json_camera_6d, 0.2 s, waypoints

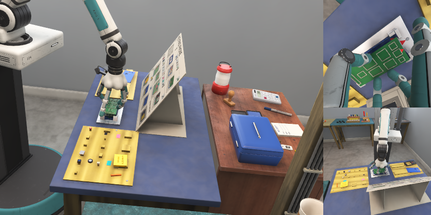R -207 -17 1439, -13 85 50, 99 12 6, 43, tips 0 -30 146, 96 -31 142, 17 24 146, -17 24 146, -100 -33 140. Base. Camera 786, 12 -85 -51
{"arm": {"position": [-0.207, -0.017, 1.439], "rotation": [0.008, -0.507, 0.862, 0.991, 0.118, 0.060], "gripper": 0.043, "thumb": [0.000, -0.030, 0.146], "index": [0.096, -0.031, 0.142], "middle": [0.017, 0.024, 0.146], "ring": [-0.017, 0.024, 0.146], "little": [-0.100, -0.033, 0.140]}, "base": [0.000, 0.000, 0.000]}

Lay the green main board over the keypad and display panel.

{"arm": {"position": [-0.209, -0.008, 1.444], "rotation": [0.008, -0.507, 0.862, 0.991, 0.119, 0.060], "gripper": 0.029, "thumb": [0.000, -0.017, 0.140], "index": [0.096, -0.031, 0.142], "middle": [0.010, 0.015, 0.141], "ring": [-0.010, 0.015, 0.141], "little": [-0.100, -0.033, 0.140]}, "base": [0.000, 0.000, 0.000]}
